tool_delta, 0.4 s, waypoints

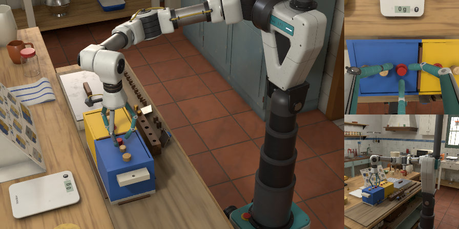R -198 1031 1338, 0 100 4, 16 -4 99, 40, tips 0 -30 200, 22 12 199, -21 12 199. Base. Camera 1212, -1 57 82, 100 2 0

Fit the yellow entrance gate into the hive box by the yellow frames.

R494585478503512481498t500505499i500500500m500500500 B500500500
